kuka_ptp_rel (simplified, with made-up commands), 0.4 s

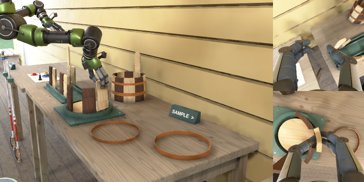R joints 52 10 80 35 -106 33, 432 -523 160, 35 -10 -93, 2 -99 12, 5, tips 0 -10 145, 12 12 147, -12 12 146. L joints 11 21 85 50 -107 30, 671 182 330, 61 -37 -70, -67 -71 -21, 43, tips 0 31 146, 12 -30 147, -12 -30 147. Torso joints 840. Base. Camera -347 -1507 481, 69 67 -27, 70 -72 0

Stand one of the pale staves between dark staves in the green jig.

R: PTP_REL {A1 -0.11, A2 -0.64, A3 0.02, A4 1.19, A5 0.20, A6 -0.02}
R: GRIP(0.0)
L: GRIP(43.6)
